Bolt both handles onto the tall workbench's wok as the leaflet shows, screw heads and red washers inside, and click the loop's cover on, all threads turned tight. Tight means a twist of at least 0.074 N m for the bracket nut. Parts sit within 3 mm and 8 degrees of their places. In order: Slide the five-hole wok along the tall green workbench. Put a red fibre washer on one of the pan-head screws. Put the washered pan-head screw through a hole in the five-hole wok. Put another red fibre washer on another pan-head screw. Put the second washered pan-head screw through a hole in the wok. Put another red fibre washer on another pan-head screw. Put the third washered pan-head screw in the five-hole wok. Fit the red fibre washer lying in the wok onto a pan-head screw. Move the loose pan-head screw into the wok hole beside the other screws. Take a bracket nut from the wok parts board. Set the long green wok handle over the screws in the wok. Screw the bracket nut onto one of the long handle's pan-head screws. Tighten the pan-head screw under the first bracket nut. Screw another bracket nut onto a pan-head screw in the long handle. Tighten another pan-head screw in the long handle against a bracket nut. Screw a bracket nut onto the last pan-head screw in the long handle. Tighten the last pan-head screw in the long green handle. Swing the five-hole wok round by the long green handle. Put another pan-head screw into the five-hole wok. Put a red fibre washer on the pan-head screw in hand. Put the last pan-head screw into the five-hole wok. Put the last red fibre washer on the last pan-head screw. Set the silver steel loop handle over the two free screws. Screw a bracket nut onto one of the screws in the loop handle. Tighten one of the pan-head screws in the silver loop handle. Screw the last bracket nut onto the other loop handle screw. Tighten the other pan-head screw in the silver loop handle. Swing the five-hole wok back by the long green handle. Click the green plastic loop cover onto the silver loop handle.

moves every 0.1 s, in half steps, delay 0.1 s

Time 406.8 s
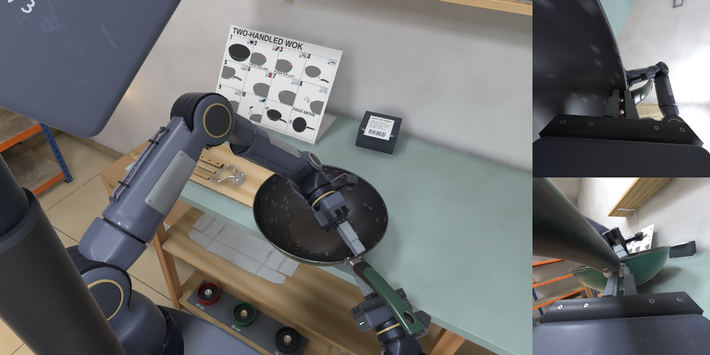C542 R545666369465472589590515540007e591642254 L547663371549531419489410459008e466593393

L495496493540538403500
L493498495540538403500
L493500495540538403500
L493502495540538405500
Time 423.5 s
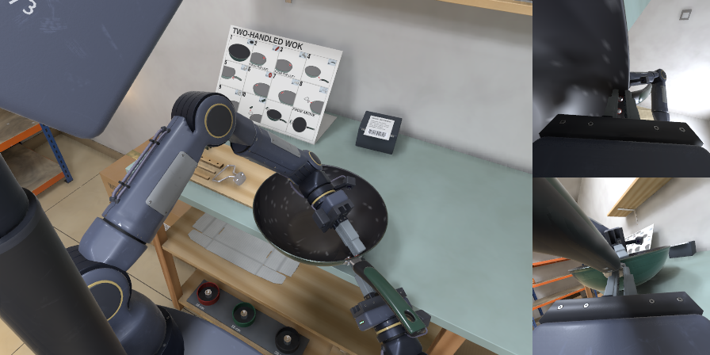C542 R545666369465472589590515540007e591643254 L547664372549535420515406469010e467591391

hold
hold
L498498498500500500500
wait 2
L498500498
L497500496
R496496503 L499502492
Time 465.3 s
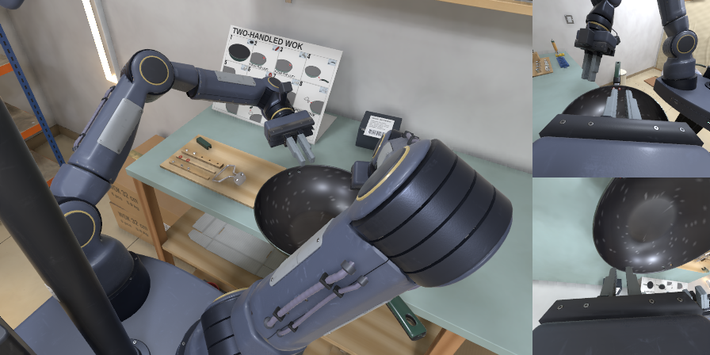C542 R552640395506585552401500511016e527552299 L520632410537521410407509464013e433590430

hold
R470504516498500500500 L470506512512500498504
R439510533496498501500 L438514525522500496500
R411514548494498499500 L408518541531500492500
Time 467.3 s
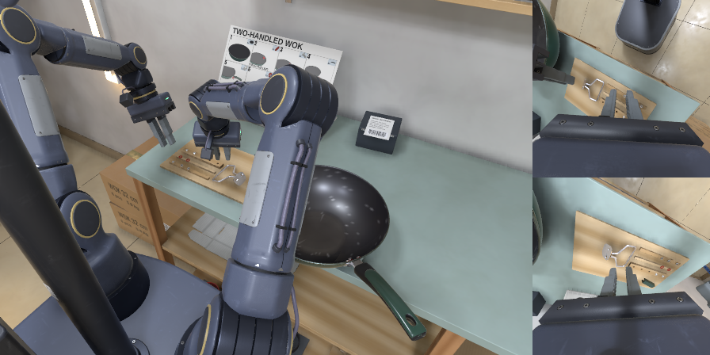C542 R464657446502594533400501505016e507569366 L427652454532592475409537519017e384559406

R398518557494498501500 L391518552540512505500
R402522554494498503500 L389518550540512505500
R411528548496498503500 L388516553540512507500
R443542533498498500500 L393514552540512507500
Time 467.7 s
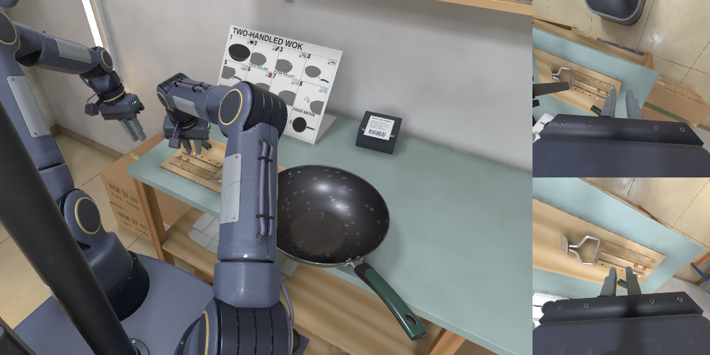C542 R443662457501596528400500503016e490582380 L404656465528596499410526535017e378557401

R469558518 L393514552540512507500
R489558506 L391514552538512509500
R498542500 L397514551536512510500
R502522498 L418510539530510509500
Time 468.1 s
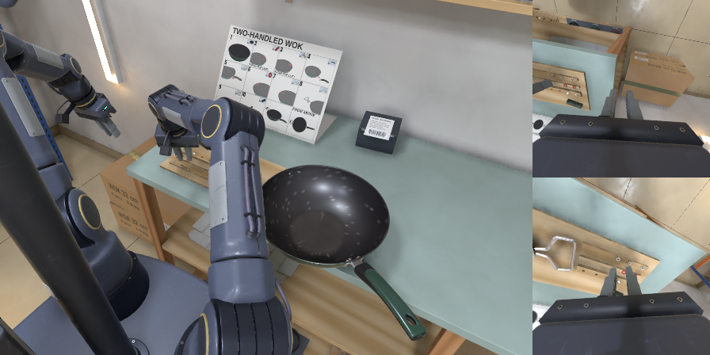C542 R437673461501596527400500502016e481592385 L382660476523595522413510548017e373558399

R502508498 L442506527521506506500
L472500513511502504500
R502498498
hold
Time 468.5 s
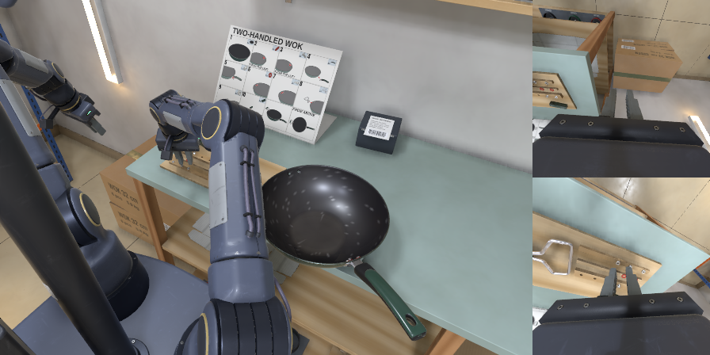C542 R437675461501596527400500502016e481593385 L371661481520592533414500552017e369560399

hold
L501498496
hold
R504496497
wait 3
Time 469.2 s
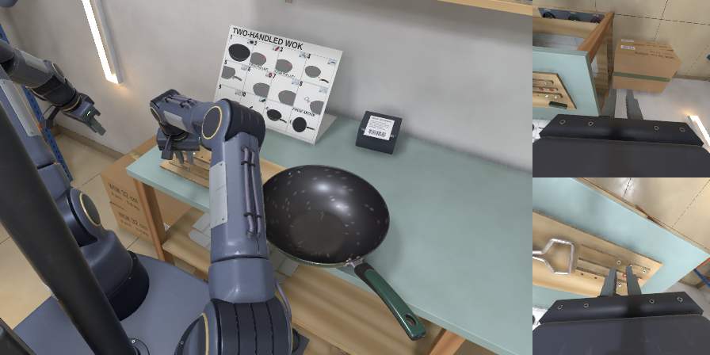C542 R437674461501596527400500502016e482593385 L371661481520592533414500552017e369560399

R504508499
R509516503500498500500
R508516501
R501512496
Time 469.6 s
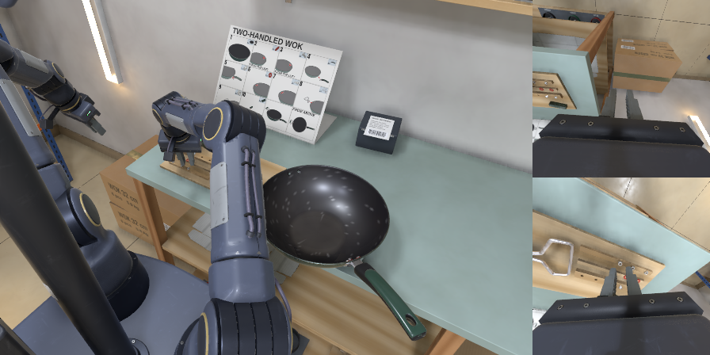C542 R438677462501596527400500501016e482594386 L371661481520592533414500552017e369560399

R501510494
R501508496
R502504500
R500504498
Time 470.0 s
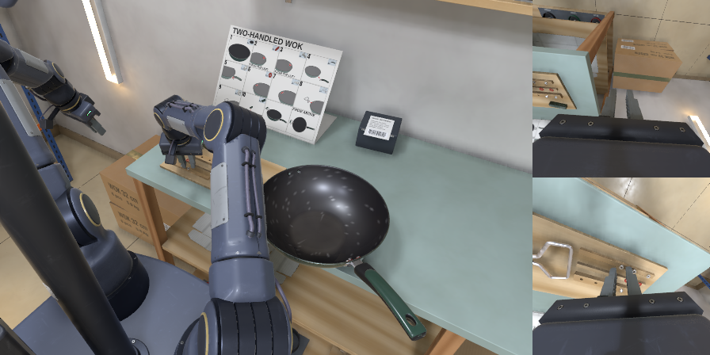C542 R438679462501596527400500501016e482595386 L371661481520592533414500552017e369560399

R500502498
R501502496
hold
hold
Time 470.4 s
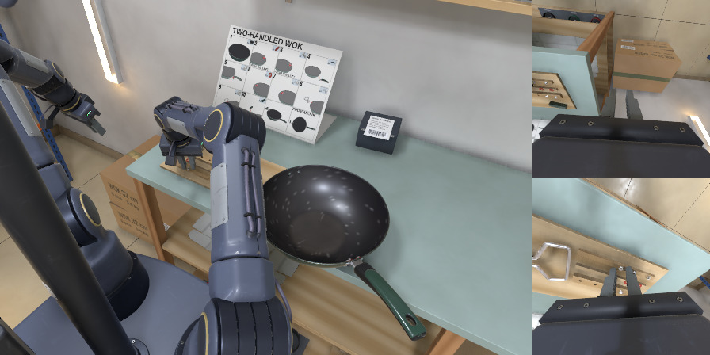C542 R438680462501596527400500501016e482596386 L371661481520592533414500552017e369560399

hold
R500498498
R500496498500500500494
hold
R502496498
R502496498502500502497
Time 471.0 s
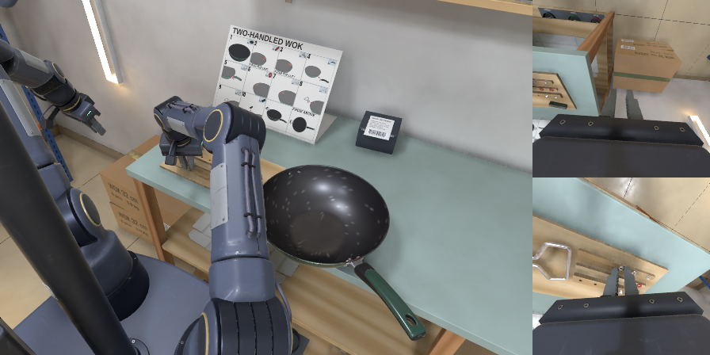C542 R438679462501596527400500501010e482596386 L371661481520592533414500552017e369560399

hold
R502498498500500500497
hold
hold
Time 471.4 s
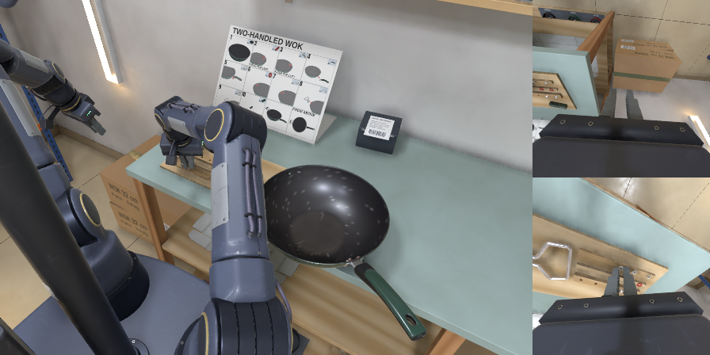C542 R439679462500596528400500501007e482595386 L371661481520592533414500552017e369560399

R499498496
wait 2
R502490498e504504501
R502482498
R502468498
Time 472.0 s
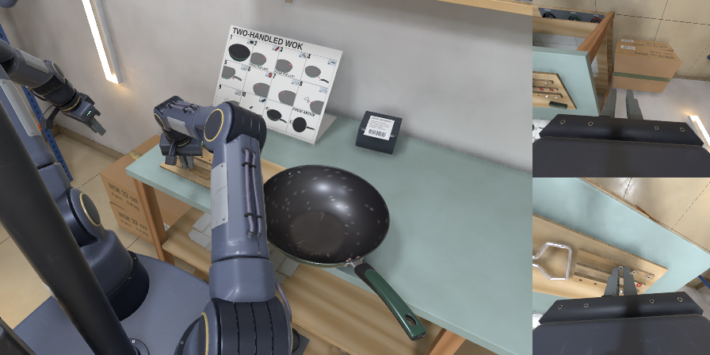C542 R438679462500596527400500501007e482595386 L371661481520592533414500552017e369560399

R501458496
R512448488
R528444477502498500500
R554454460504498501500
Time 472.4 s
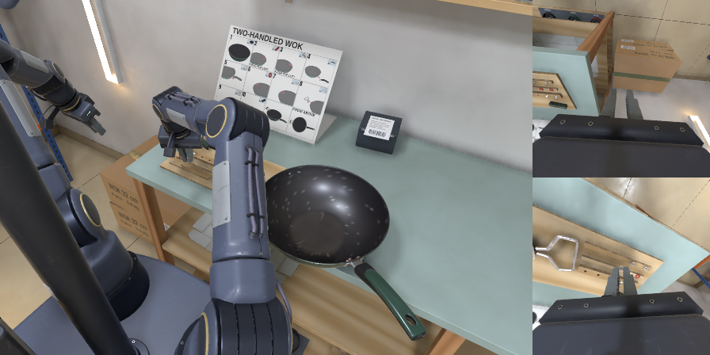C542 R439671461500596528400500501007e484591384 L371661481520592533414500552017e369560399

R576466446506498501500
R592476435508496501500e590434447
R595478432508496501500
R594480432506496501500
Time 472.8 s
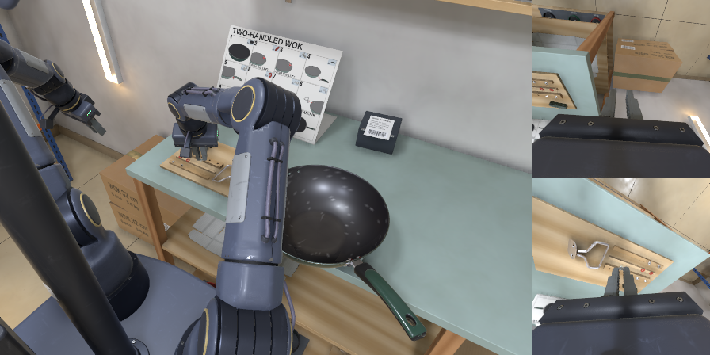C542 R453664452499595532400500499007e499577376 L371661481520592533414500552017e369560399

R592480433506496501500
R594478432506496501500
R597478432508496501500
R595480432508496501500
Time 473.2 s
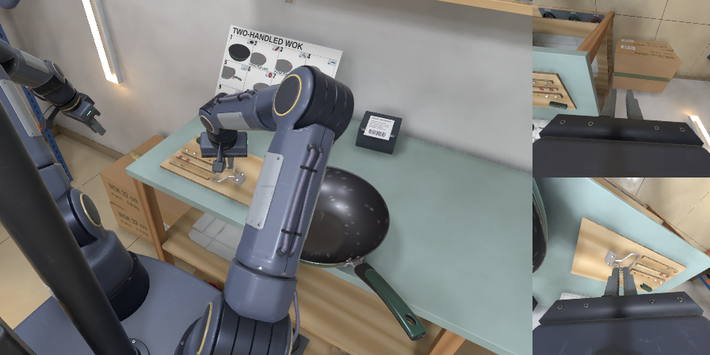C542 R472660438497593537400499496007e514566361 L371661481520592533414500552017e369560399

R594480432506496501500
R594478432506496501500e557476409
R594480432508496501500e550480406
R594480432508496501500e541484401
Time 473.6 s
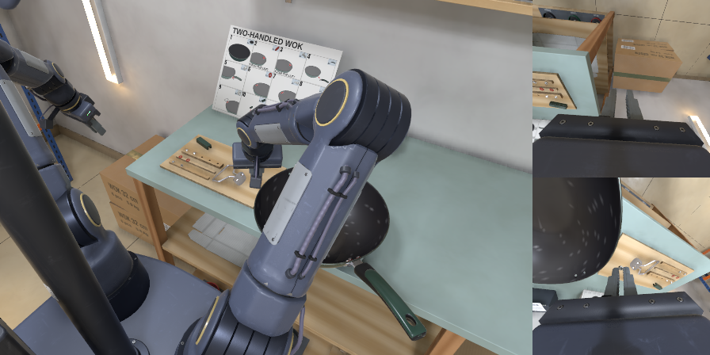C542 R492655425496591542400498493007e526559342 L371661481520592533414500552017e369560399

R595480430508496499500e530488397
R594478432506496499500
R594480432506496501500
R594480432508498501500
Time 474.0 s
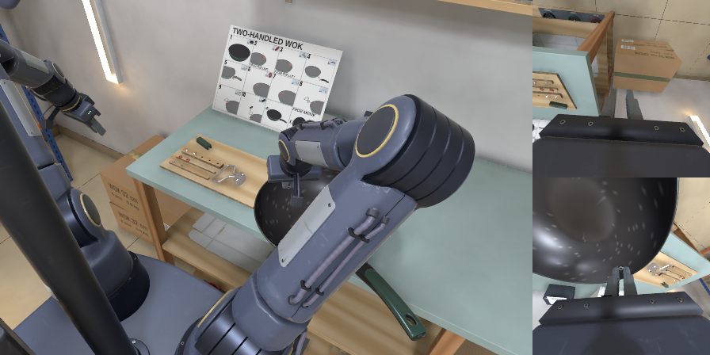C542 R511651411495588547401499490007e533556321 L371661481520592533414500552017e369560399

R595480432508498501500
R595480432508496499500
R595480432508496499500
R595480432508496499500
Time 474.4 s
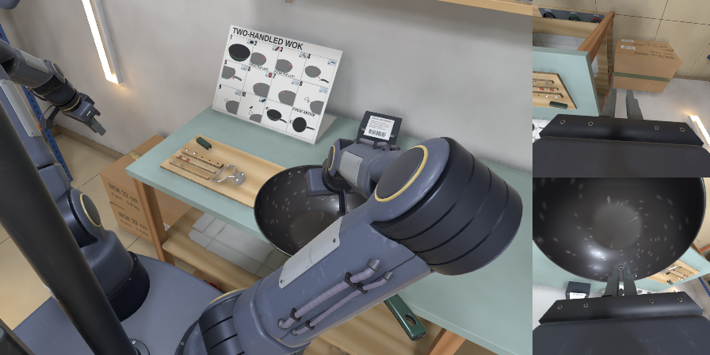C542 R530647398493585552401499488007e532555302 L371661481520592533414500552017e369560399

R588480435506496501500e488504445
R574484446506496501500e493506461
R550490463e495504474
R525496479
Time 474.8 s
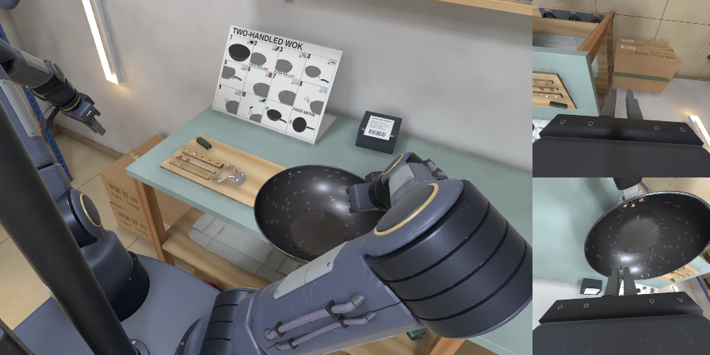C542 R548643386491582556401499485007e529555290 L371661481520592533414500552017e369560399

hold
hold
hold
hold
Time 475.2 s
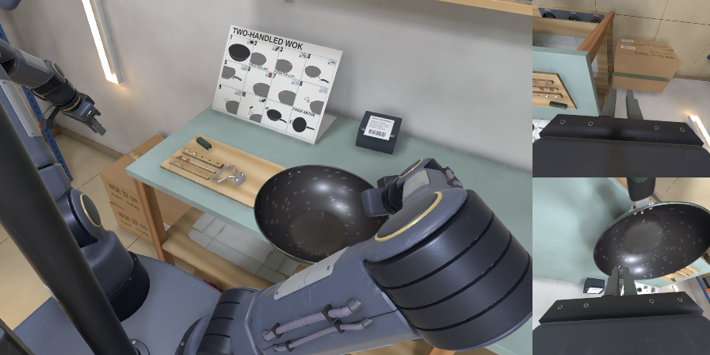C542 R551643384491582556401500485007e529556289 L371661481520592533414500552017e369560399

hold
R500500498
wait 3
B499497500
B495486501
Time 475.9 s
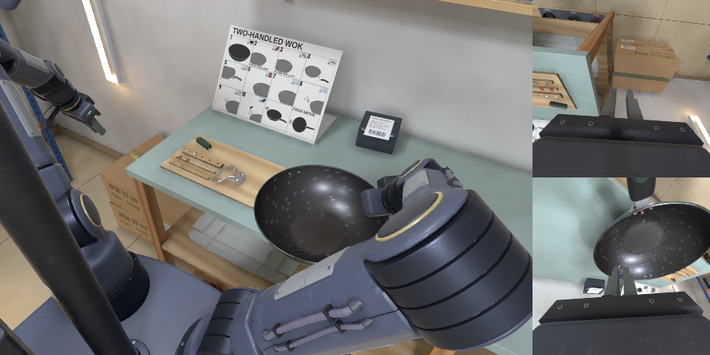C542 R551643384491582556401500485007e529556289 L371661481520592533414500552017e369560399

B489472501
R504500491502500500500 B483458501
B480450501
B478445502
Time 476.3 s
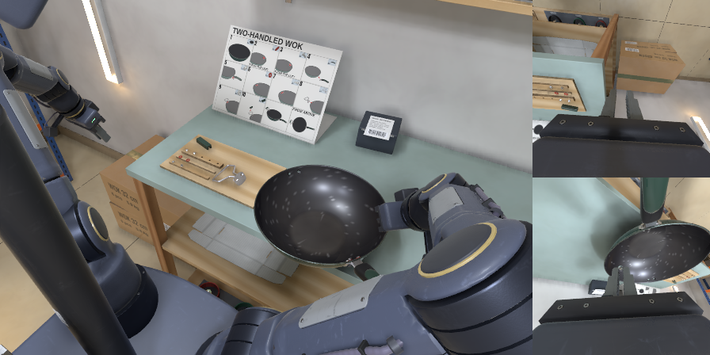C542 R559643373491582557401500485007e535556280 L379661470520592533414500552017e375560390

B479447502
B481453502
B485463501
B491478500
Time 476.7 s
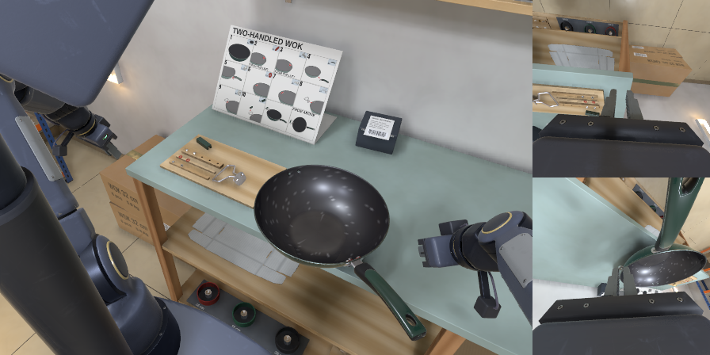C542 R573643356491582557401500484007e550556262 L392661451520592533414500551017e389560372

R494498503
hold
hold
hold
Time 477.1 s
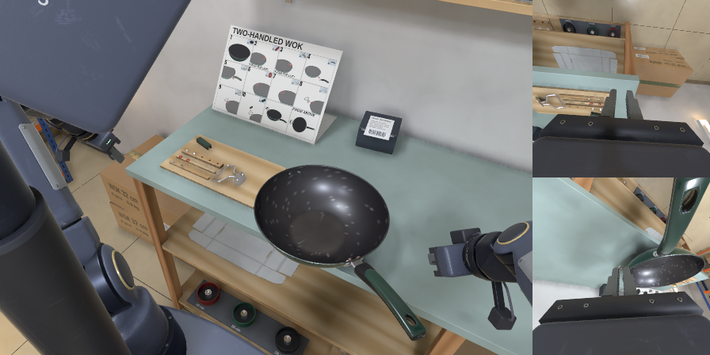C542 R575643353491582557401500484007e553556258 L394661449520592533414500551017e393560367

hold
hold
hold
R498500500504512511500 L527496483491494497496
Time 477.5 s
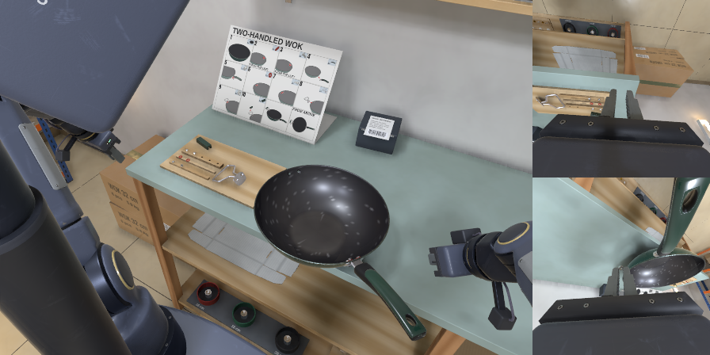C542 R575643353491582557401500484007e553556258 L394661449520592533414500551017e393560367

R496500503509526525500 L559494467481488495500
R497502507511536537500 L589490453473482495500
R497500509512540543500 L600490445468480493500
R497502509510540547500 L605488442466478494500
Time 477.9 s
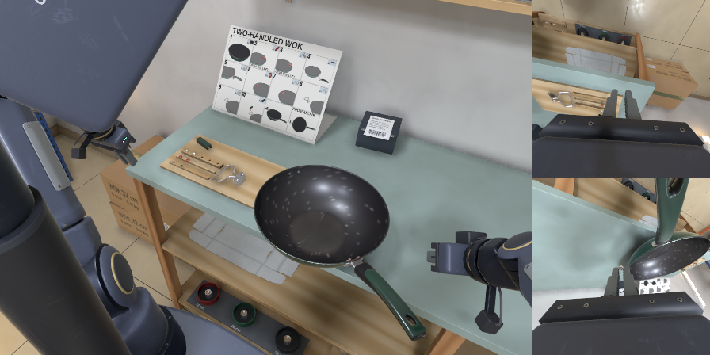C542 R574643355487577563402482502007e555557257 L407660442520595522410509542013e397558366

R497500507511540549500 L607490440467478496500
R495502507509538549500 L607488442467478498500
R495500507509538551500 L607488442465476498500
R496500509507536552500 L607488442463476498500
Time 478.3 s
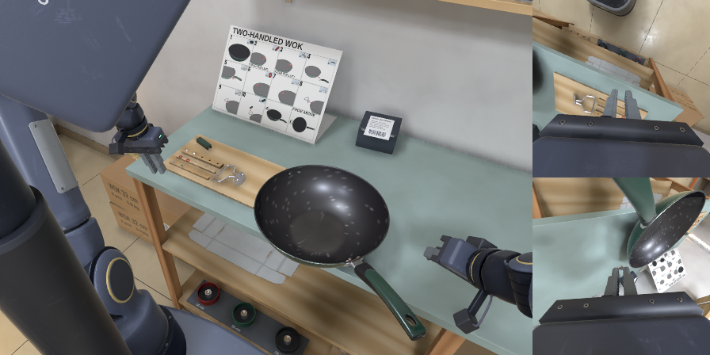C542 R574644356481567572418449526007e560561254 L429658431521598503405520524013e403556366

R496500509508534554500 L607490442465476500500
R496500509508532554500 L607488442465476500500
R497502507506532556500 L609486440464478502500
R497500507506528556500 L606486444466478504500
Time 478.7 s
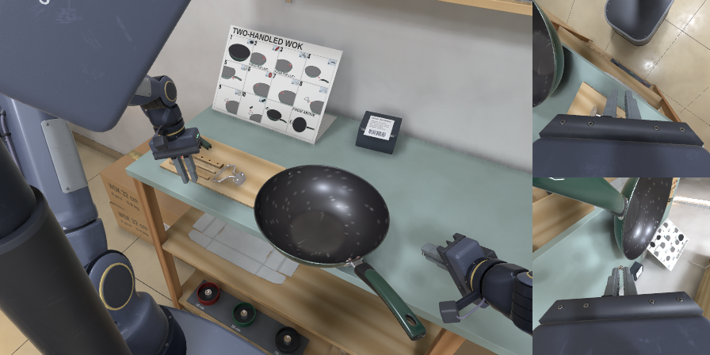C542 R573644359476555580451422539007e565566251 L452656419522596482403523502013e409556370

R495500507504526558500 L608486444466478504500
R495500507504524558500 L605486442467478506500
R496498509504524556500 L604486443465480506500
R495500507502522559500 L606486444465480508500
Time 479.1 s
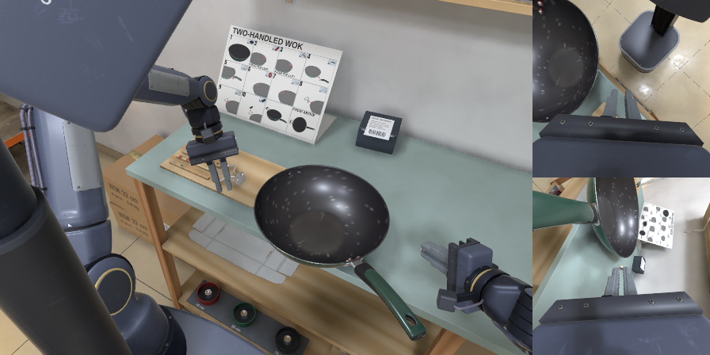C542 R572644360471542586495410542007e571573248 L474653408522590463403516482013e418558377

R495500507502518559500 L604486445467480510500
R495500507503516560500 L608484444465480510500
R495498507501516563500 L606484444466480512500
R495498507501514563500e526542495 L606484444466482512500e566538531
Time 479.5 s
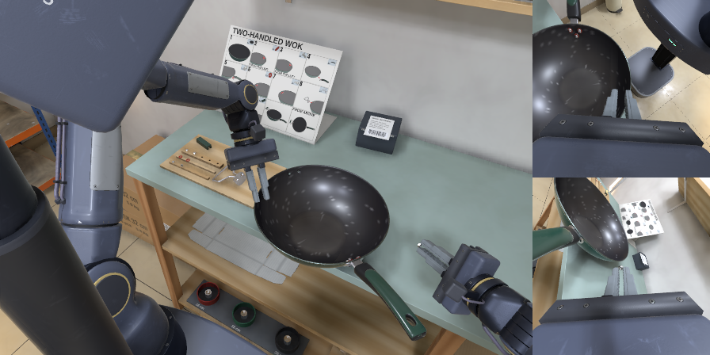C542 R572645362468528591539417540007e577581247 L497650397522580445406503466013e431563383

R495498507501512561500 L604484445466484514500
R497500507501508561500 L604484445466484514500
R495498507499506563500 L606484444466484514500
R495498507499504563500 L602486445466484516500
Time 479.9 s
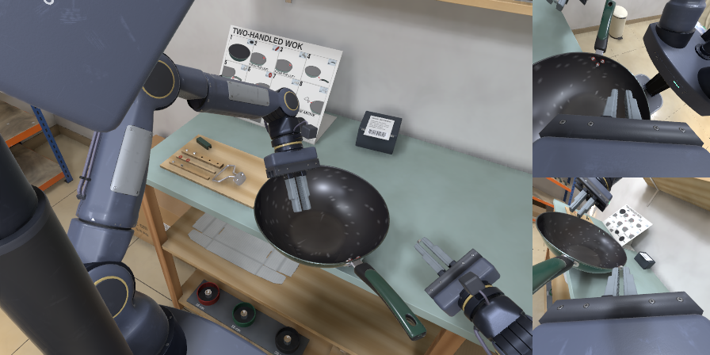C542 R572645364466514593574442536007e582589247 L519647386522567429411483457013e446571388

R495498505499504563500 L594492448468486516500
R495500505499502563500 L572514459478490512500
R495502505498500559500 L544538472487494506500
R492514503500498547500 L519560482494498501500
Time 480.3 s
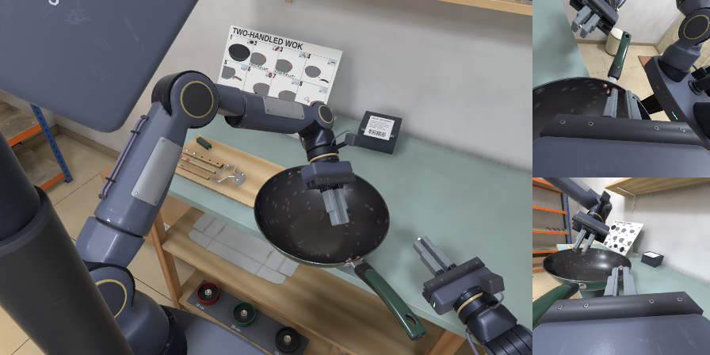C542 R571645365465499594592481535007e586596248 L536648377521555420418466455013e460581390

R490528502499498531500 L506572487
R487542498501498516500 L500574490
R485552497e516556499 L500566490
R485556495500500500500 L499548492
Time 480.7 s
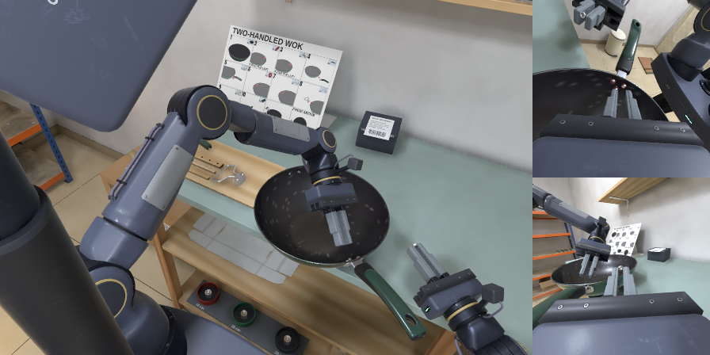C542 R570652365464492593593500536007e590605250 L538662374522554418418465455013e465589392

R487554494 L499530496
R489546496
R491532497 L498502500
R494516499
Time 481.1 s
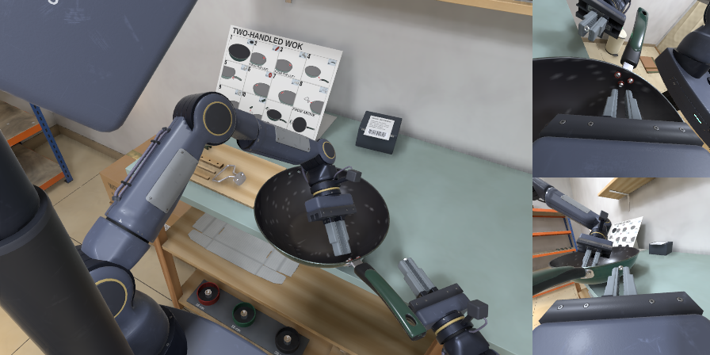C542 R568662365464492593593500536007e592615250 L539668374522554418418465455013e467593393

R496504499
hold
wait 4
R498496500
hold
